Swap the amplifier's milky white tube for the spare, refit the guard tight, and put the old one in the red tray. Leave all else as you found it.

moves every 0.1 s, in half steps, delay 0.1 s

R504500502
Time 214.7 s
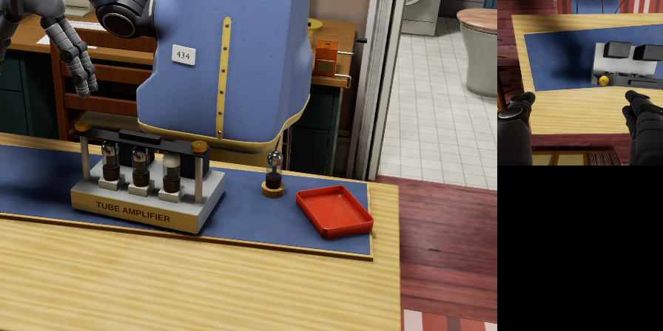C529 R414608529500600500596500474152t500408677i515590678m485590678e361512627

B500500506
B500500520
B500500537
B500500551
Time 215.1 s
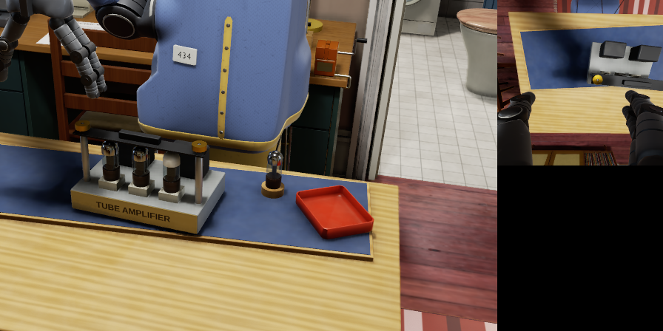C529 R426608523500600500598500481152t500408677i515590678m485590678e364512620

B500500559
B500500560
B500500553
B500500539
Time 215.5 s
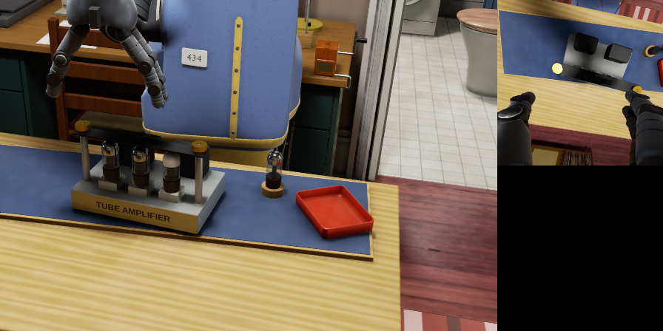C529 R452608515500600500600500496152t500408677i515590678m485590678e377512600

B500500520
hold
hold
hold
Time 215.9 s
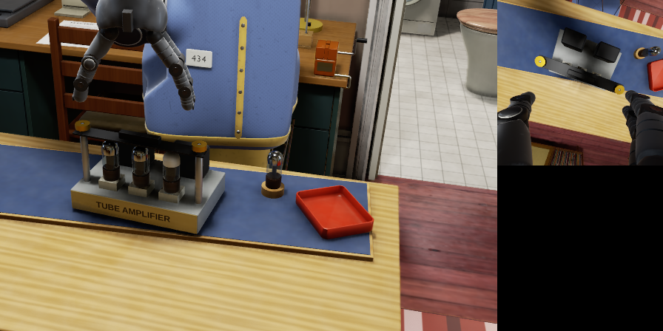C529 R457608514500600500600500500152t500408677i515590678m485590678e380512596

hold
R504502502500504500500t500501500i500499500m500499500
R503502504500510500500t500510500i500490500m500490500
R503502504500512500500t500512500i500488500m500488500
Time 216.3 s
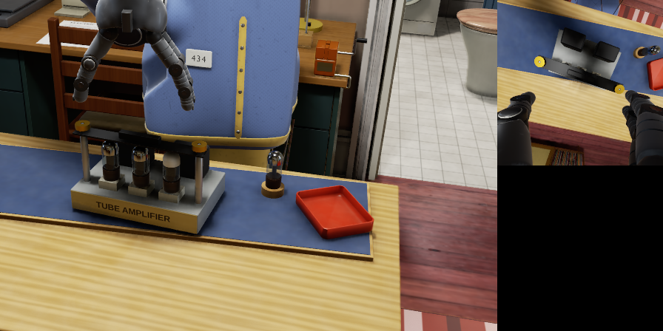C529 R457608514500600500600500495147t500414677i515584679m485584679e380513595

R505502503500512500500t500511499i500489499m500489499
R505502503500512500500t500508499i500490499m500490499
R504502502500512500500t500507500i500489500m500489500
R503502504500512500500t500506500i500488500m500488500
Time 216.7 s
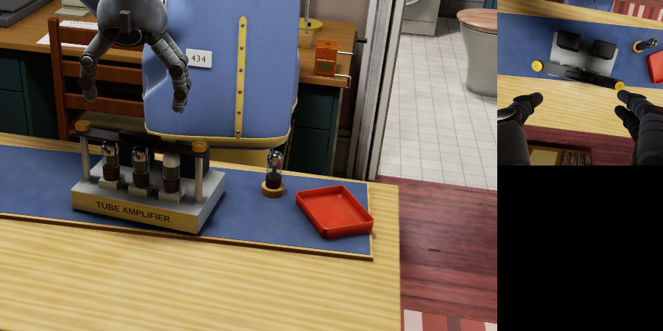C529 R458608514500600500599500487125t500424677i515572678m485572678e379514594

R504502504500512500500t500506500i500488500m500488500
R505502503500512500500t500507500i500488500m500488500
R505504503500512500500t500508500i500489500m500489500
R504504502500512500500t500508500i500495500m500495500
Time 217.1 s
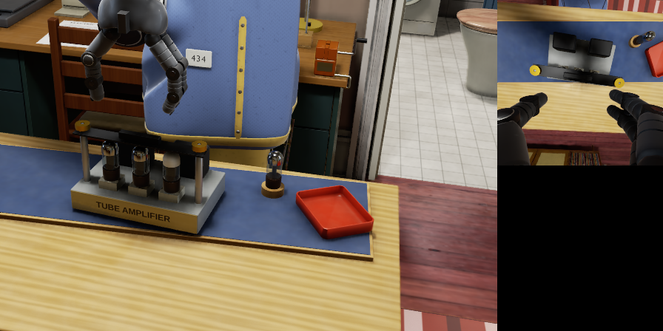C529 R458609515500600500598500478103t500433677i515558678m485558678e379515593

R503504504500512500500t500509500i500495500m500495500
R503502504500512500500t500509500
R503502504499512502500t500501500i500497500m500497500
R504502502499512502500t500510500i500489500m500489500e506496501
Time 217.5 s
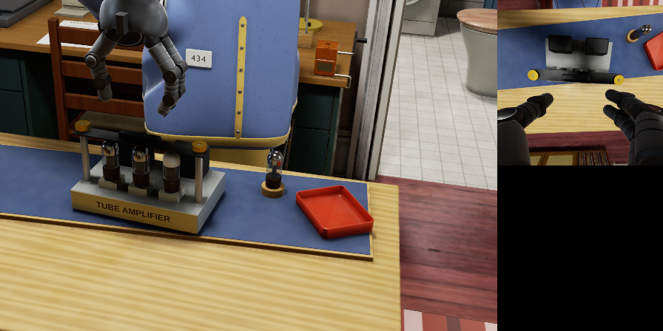C529 R458609515500600500595500469089t500442677i515553678m485553678e378515593

R505502503500510500500t500503500i500499500m500499500
R505502503500510500500t500500499
R503504504500512500500t500499500i500505500m500505500
hold
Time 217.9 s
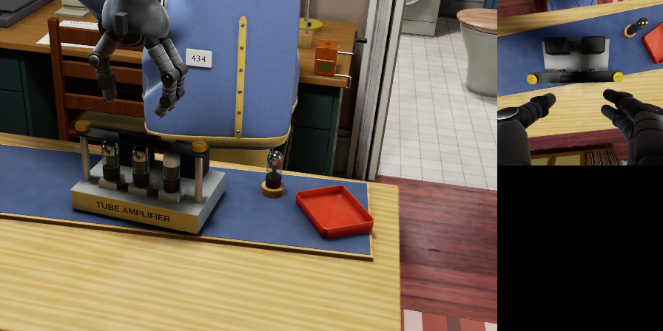C529 R459610515500600500592500461085t500444676i515552678m485552678e378516592

hold
Rt500501500
hold
R504500502
hold
R504500502
R505500503
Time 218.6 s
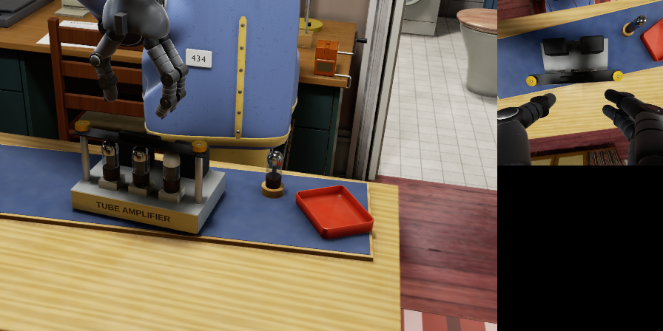C529 R459610515500600500592500461085t500445677i515553678m485553678e378516592

hold
hold
R503502504
hold
R507502504t500507500i500493500m500493500
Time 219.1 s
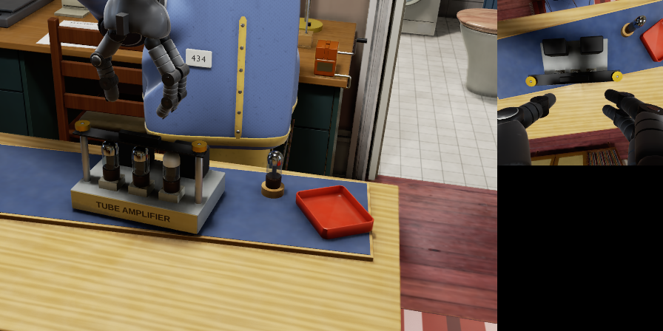C529 R459610515500600500592500461085t500445677i515553678m485553678e378516592

R519502503500504500500t500512500i500488500m500488500
R533506501500506500500t500512500i500488500m500488500
R547510501500508500500t500512500i500488500m500488500
R557514502500510500500t500512500i500488500m500488500e536500478
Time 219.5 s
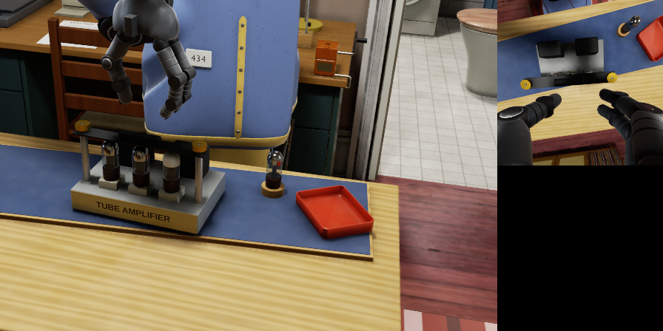C529 R465611515500600500590500457060t500458677i515540678m485540678e382516589

R566518502500510500500t500503500i500498500m500498500e542500474
R568520503500510500500t500511497i500491498m500491498e539506470
R559524503500510500500t500502500i500499500m500499500e530512470
R548528502498510499500t500512497i500490498m500490498e522514473
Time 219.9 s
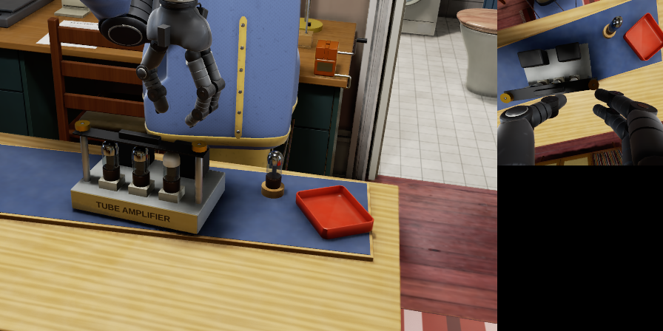C529 R479615515499600500587501450041t500468675i515532677m485532677e391517583

R535530502498508499500t500499501i500500501m500500501e513514478
R523530503501506498500t500505499i500496499m500496499e508514479
R514526503501504498500t500496502i500502501m500502501
R507518504498504499500
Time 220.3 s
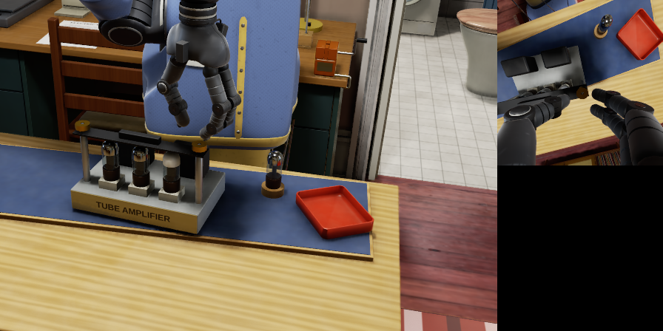C529 R484622515500600500584500446037t500470676i515529677m485529677e393520578

R503510504
R501504503500500500500
hold
hold
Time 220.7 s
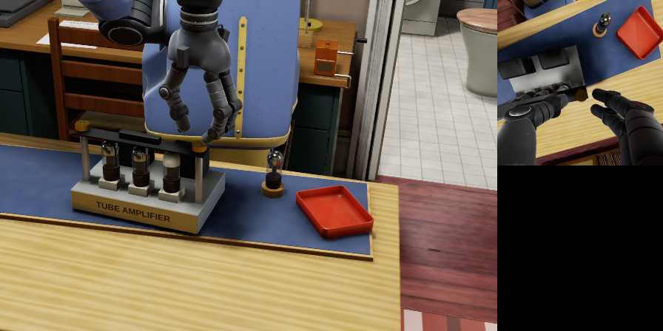C529 R484622515500600500584500445040t500468677i515530678m485530678e393521578

hold
hold
hold
R501502503
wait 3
R501512503500502500500t500502500i500499500m500499500
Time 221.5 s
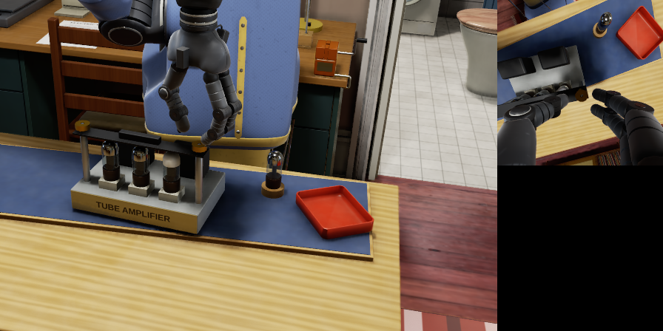C529 R484623515500600500584500445040t500468677i515530678m485530678e393521578

R501522503500504500500t500507498i500496499m500496499
R501526503t500503499i500498500m500498500
R502520501500502500500t500499500
R504512502t500497501
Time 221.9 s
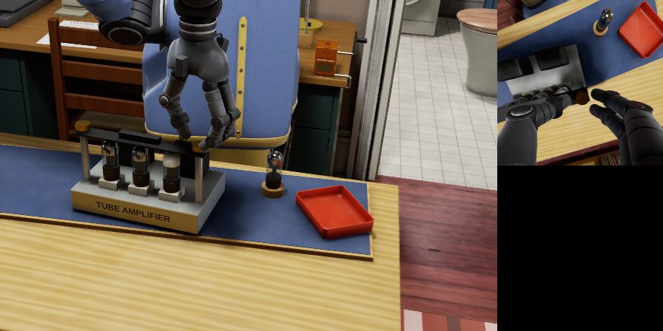C529 R484627515500600500583500444034t500472676i515528678m485528678e392523575

hold
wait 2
R501502503
R501504503
R501506503
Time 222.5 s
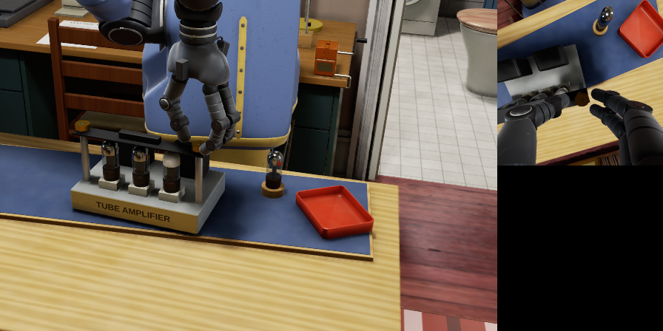C529 R484628515500600500583500444036t500470677i515528678m485528678e391524575

R501510503
R503512504
R504512502
R504500502
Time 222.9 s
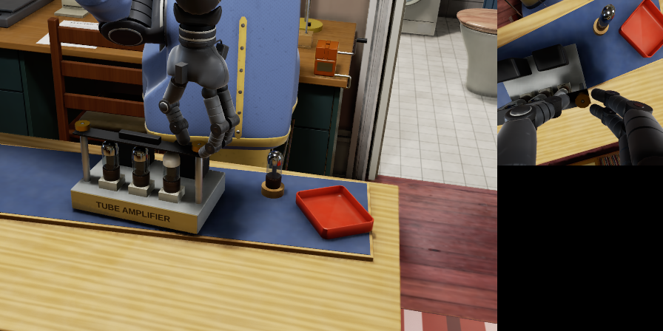C529 R484629515500600500583500444036t500470676i515528678m485528678e391525574

hold
hold
hold
hold
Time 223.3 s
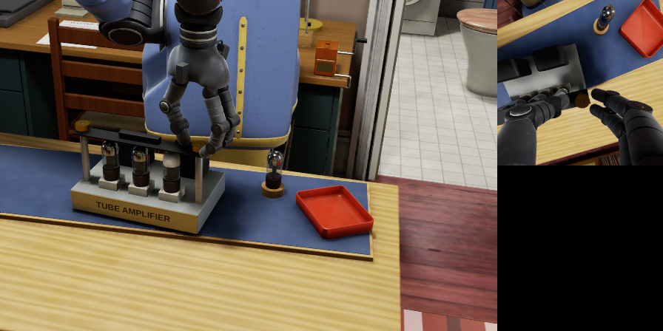C529 R484629515500600500583500444036t500470676i515528678m485528678e391525574

hold
R504496502500514500500
R503494504499532502500
R503496504499558502500e495508493
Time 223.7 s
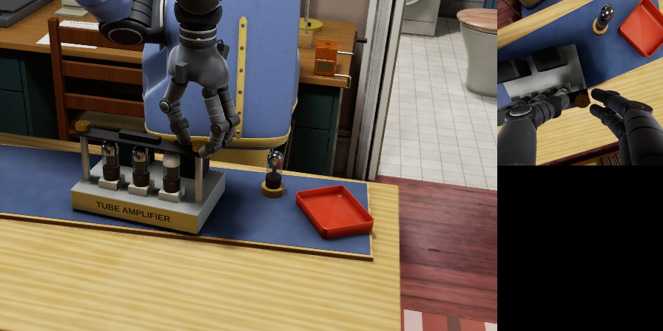C529 R484629515500600500578500438036t500470677i515528678m485528678e391525574

R504500504500582500500t500504500i500496500m500496500
R504502502500594500500t500505500e490520484
R504504502500592500500t500505500i500495500m500495500
R504502502500558500500t500505500i500496500m500496500
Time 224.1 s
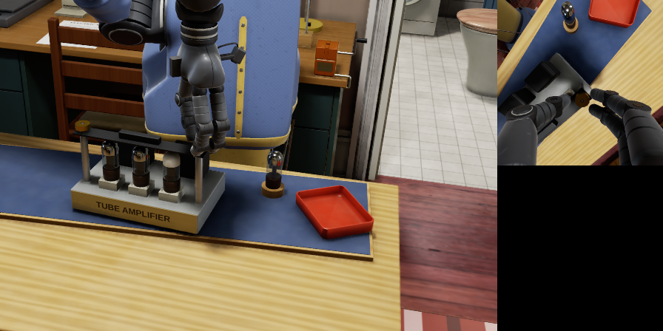C529 R484629515500600500529500404029t500474677i515525678m485525678e389529570

Rt500502500i500499500m500499500
Rt500507498i500495499m500495499
Rt500505500i500496500m500496500
Ri500496500m500496500
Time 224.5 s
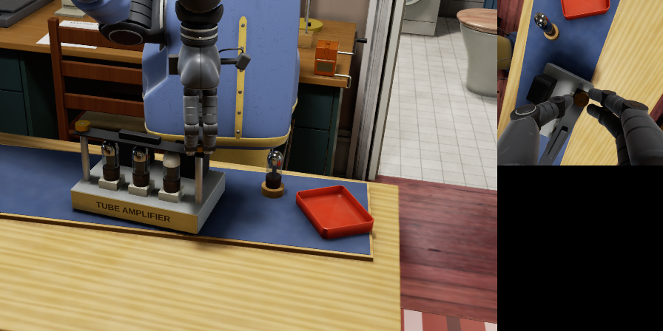C529 R484629515500600500512500401020t500479676i515521678m485521678e389530569

Rt500498501i500496501m500497501
Rt500502500i500499500m500499500
Rt500508497i500495498m500496498
Rt500513495i500492497m500493497
Ri500492497
Rt500512496i500491497m500493498
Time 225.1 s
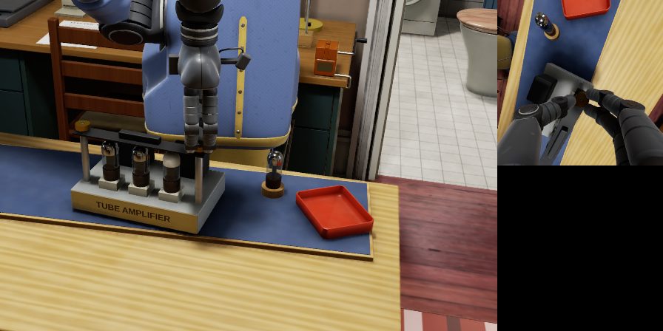C529 R484629515500600500513500401014t500482676i515519678m485517677e389530569

Rt500513495i500490496m500492497
Rt500514495i500489496m500491497
hold
R502502501500494500500
R503502504500460500500m500492497e505486512
R503502504499422502500
R503500504497402501500e511476519
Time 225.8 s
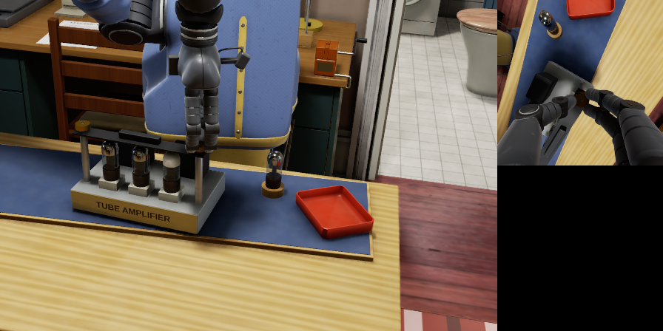C529 R484629515500600500540500409013t500482676i515519678m485517677e390528571

R502500501498398499500e507476521
R502502501500398500500
R504502502500398500500e513476520
R504502502500400500500
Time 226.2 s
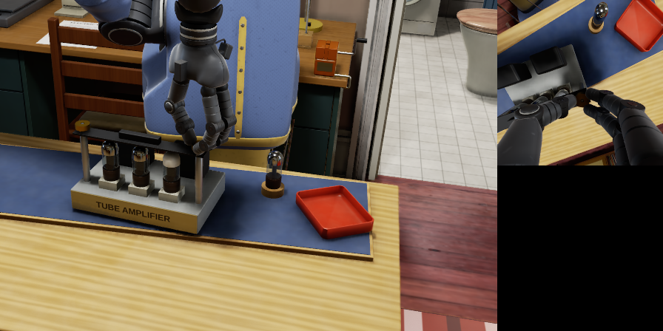C529 R484629515500600500588500453013t500482676i515518678m485517677e392523575

R504502502500400500500e513476522
R505502503500400500500
R504502504500400500500e515474523
R504502504500398500500
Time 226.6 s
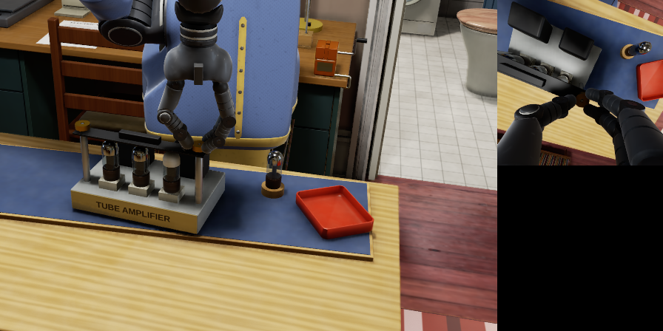C529 R484628514499600500594501534013t500482676i515518677m485517677e396518580

R504502504500398500500e519474525
R504502504501398498500
R504502504501400498500e521474526
R504502506500400500500
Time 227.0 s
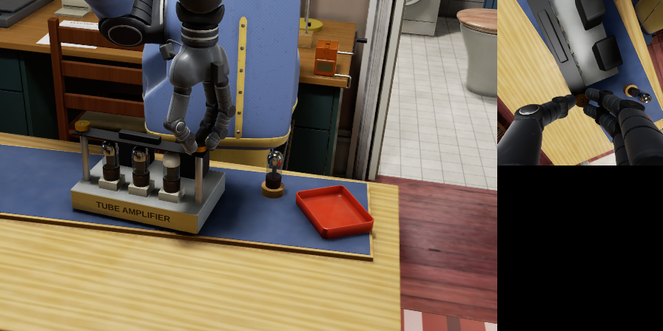C529 R484628514500600500553500584013t500482676i515518677m485517677e401513585

R505502507498398499500
R504502506498398499500e524476528
R504502506500396500500t500514494m500494498
R504502506500396500500e533474528
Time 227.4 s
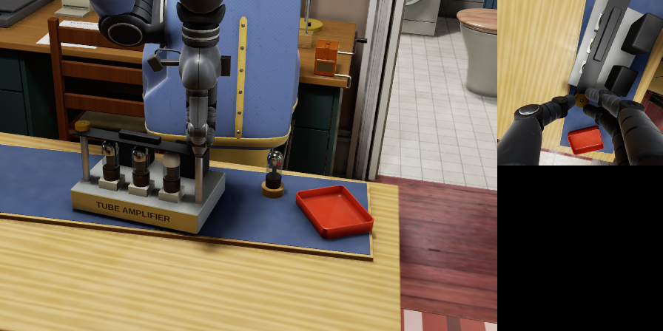C529 R485628514500600499481501598013t500481676i515518677m485516677e406507591

R504502506500396500500
R504502506500394500500e532476529
R504502506500394500500
R503502508500394500500e536478531
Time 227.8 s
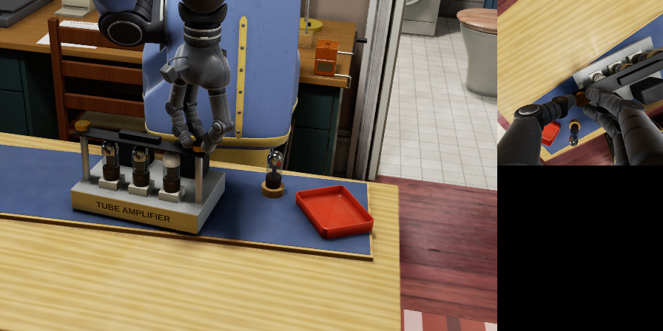C529 R485628514500600500417500556013t500482676i515518677m485516677e413502597

R501502507500394500500
R502504505500396500500e539480530
R502502505500400500500
R502502505500402500500
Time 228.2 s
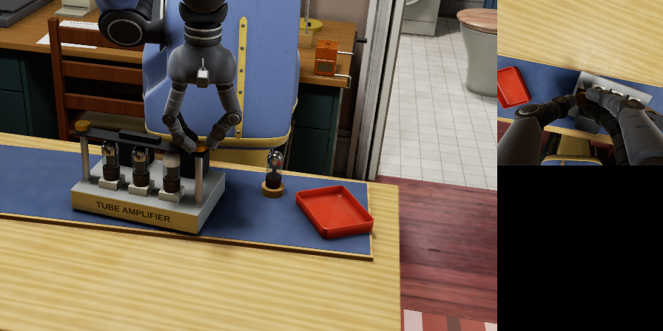C529 R485628515499600500404499472013t500482676i515519678m485517677e422497603

R500502504501404498500e511492510
R500502504501406498500t500511496i500490497e496498500
R500502504498404499500t500504498i500496499m500497499e494500499
R503500504498404499500t500499500i500501500m500501500e497500501
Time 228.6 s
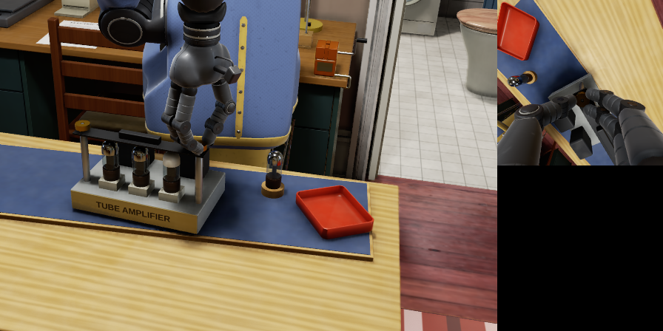C529 R485628515500600500445500416013t500482676i515519678m485517677e423496605

R503500504500430500500t500498500i500502500m500502500e498502499
R503502504500468500500t500497500i500503500m500503500
R504502502t500496500i500503500m500504500
Rt500495500i500505500m500505500
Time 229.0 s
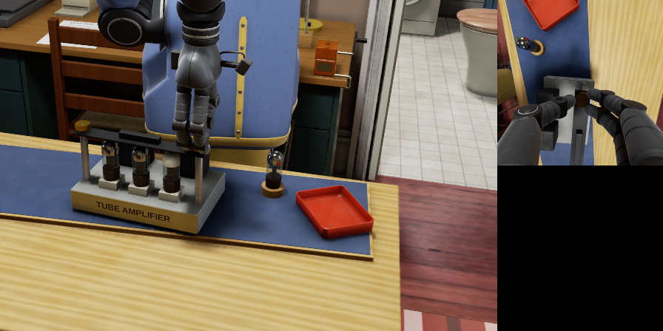C529 R485628516500600500475500403019t500480676i515522678m485520677e423496605

Rt500495501m500506501
Ri500502500m500505501
R502500501500526500500m500502500e462516472
R503500499500570500500t500499500i500499500e410548429
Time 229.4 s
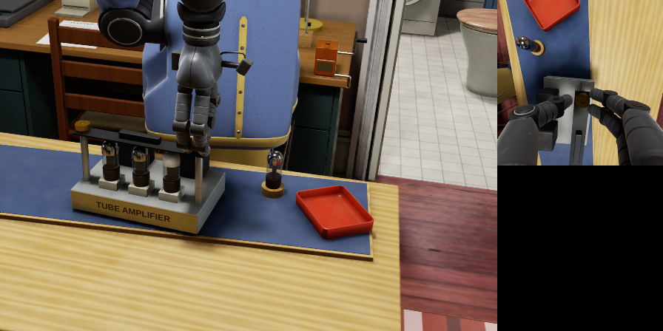C529 R485628516500600500468500405029t500474677i515526678m485526678e420498603

R499500497500598500500m500499500e394568412
R499500497502604501500
R504500502501604503500
R509498504501602503500
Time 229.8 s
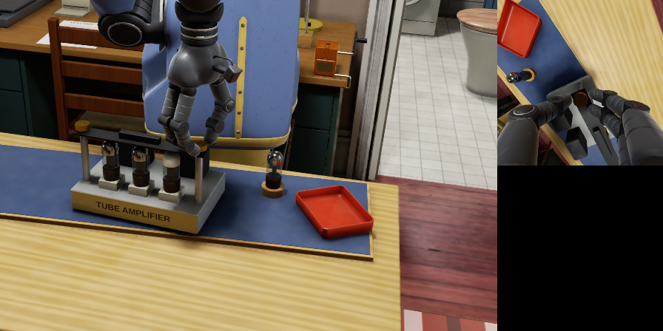C529 R485628514501600500417501445029t500474677i515525678m485525678e404509589

R505500503499600502500
R501502498500600500500
R499502497500600500500
R500502500502600501500e485522477
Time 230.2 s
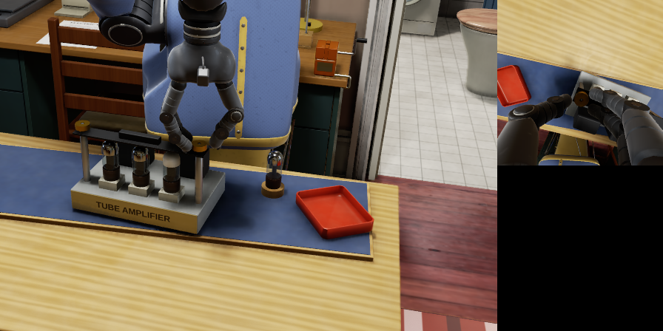C529 R485628514500600499403500526029t500474677i515525678m485525678e398515583

R502502501502600501500
R502500501500600500500
R502500501500600500500e486522479
R501502503502600501500
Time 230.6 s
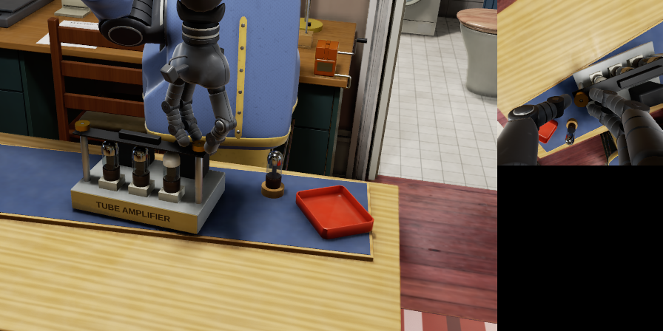C529 R485628514501600500439501579029t500474677i515525678m485525678e394520578

R501502503502600501500
R499502502501600503500e489522481
R499500502499600502500
R501500503500600500500e490520484
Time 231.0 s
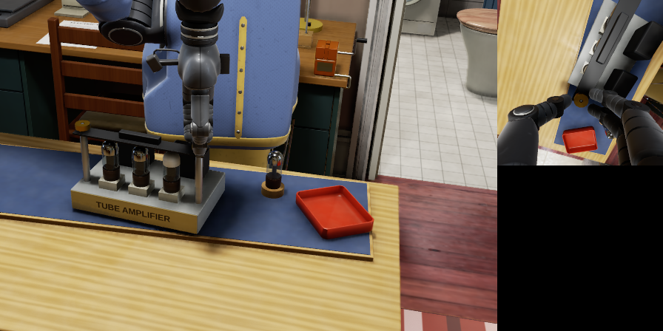C529 R484628514500600500519500598029t500474677i515525678m485525678e391525573

R501500503500600500500
R501502503502600501500
R501502503502600501500e492520485
R501500503500598500500
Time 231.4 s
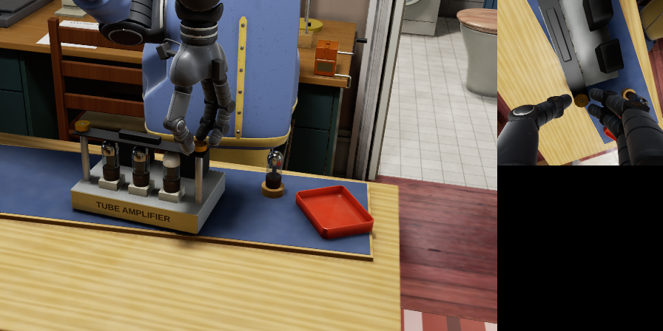C529 R484628514500600500575500566029t500474677i515525678m485525678e389530569

R500500504500596500500e493516487
R502502505500594500500
R502502505502590501500e497510492
R503502504502588501500e504492506
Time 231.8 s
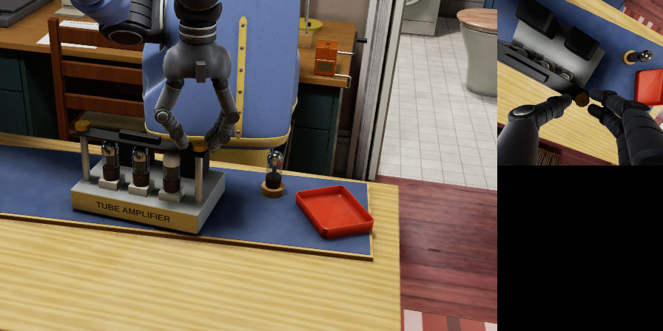C529 R484628515500600500600500501029t500474677i515525678m485525678e387534567

R503500504500588500500e504488509
R504500506500588500500
R503502504500588500500e496514491
R504504502500588500500e504494504
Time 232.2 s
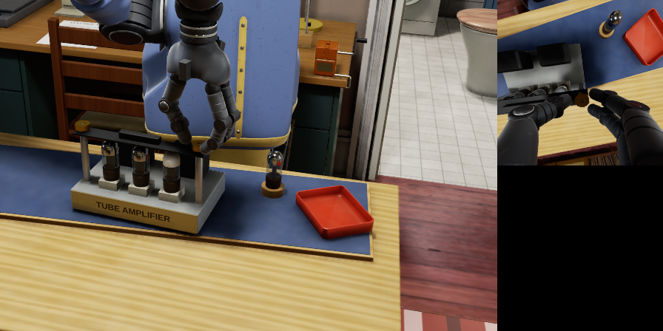C529 R484628515500600500580500440029t500474677i515525678m485525678e387534567

R504504502500590500500t500505500i500495500m500495500e506486510
R504502504500592500500
R503504504500582500500t500505500m500495500e496514489
R502504501500546500500t500505500i500495500m500495500
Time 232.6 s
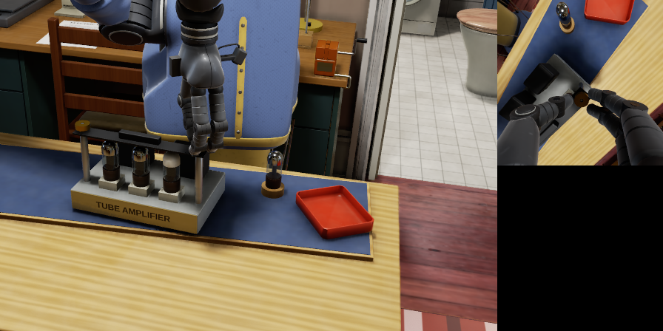C529 R485629515500600500525500403021t500478677i515521678m485521678e388534567

R502500501500514500500t500501500i500499500m500499500
R503500504500502500500t500507497i500496498m500496498
Rt500512495i500492497m500492497
Rt500514494i500490496m500491496
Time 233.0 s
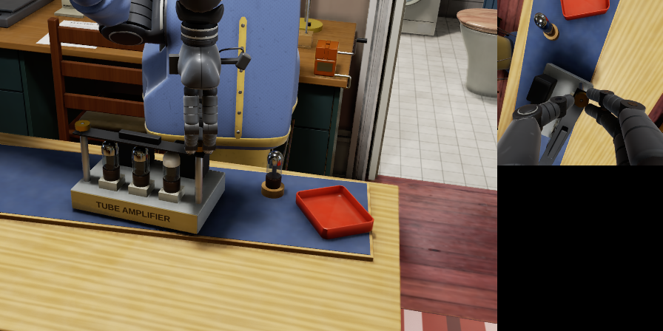C529 R485629515500600500512500401017t500480676i515520678m485519678e387535566

R502500501500488500500t500509497i500493498m500494498e505484512
R502500501500454500500e514460529
R502500501500424500500t500510496i500492497m500494498e515458532
R500500500498410499500t500512496i500491497m500493498
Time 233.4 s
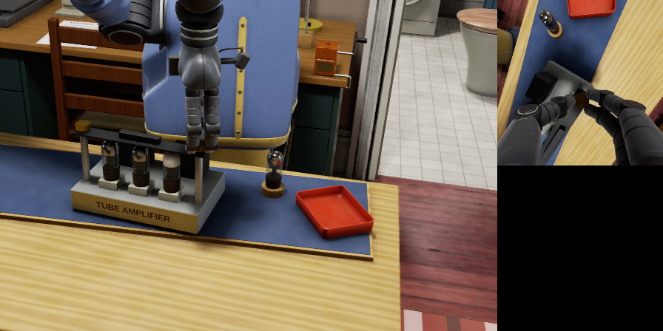C529 R484629515500600500534500406017t500480676i515520678m485518677e390529571

R500500500498404499500t500513495i500490497m500492497e508476520
R500500500500402500500
R502500501499402502500m500492497e514474521
R502500501498404499500i500489496
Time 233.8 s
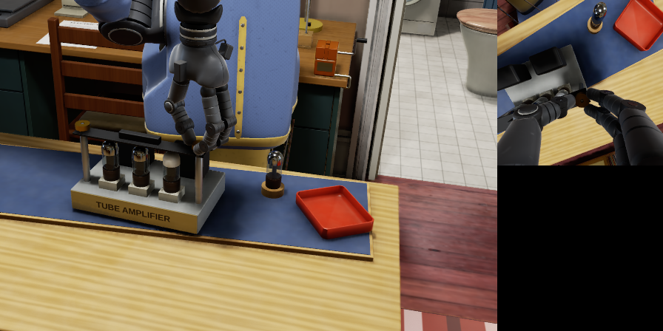C529 R484629515500600500591500459016t500480676i515520678m485518677e392524574

R502500501498408499500
R502500501500412500500
R504500502499410502500
R504500502500406500500
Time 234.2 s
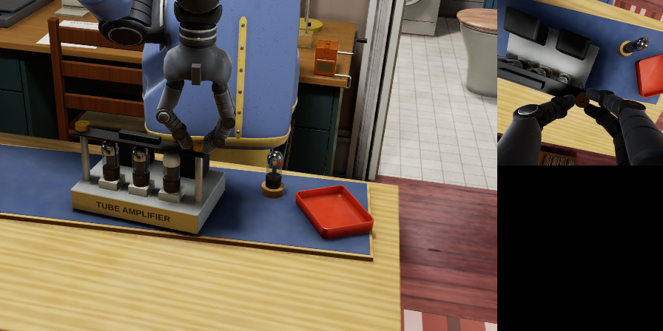C529 R484629514500600500599500517016t500481676i515519678m485518677e394520577

R504500502498402499500e514478521
R504500502498402499500
R503500504500400500500e522474524
R503500504500398500500
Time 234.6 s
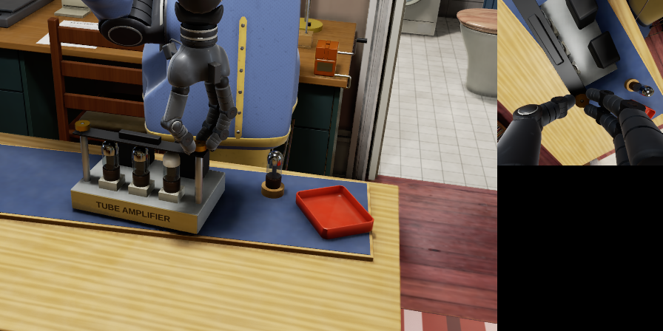C529 R484629514500600500562500578016t500480676i515519677m485518677e398516582

R503500504498398499500e522472527
R503502504498398499500
R503500504500398500500
R503500504500398500500e529474528
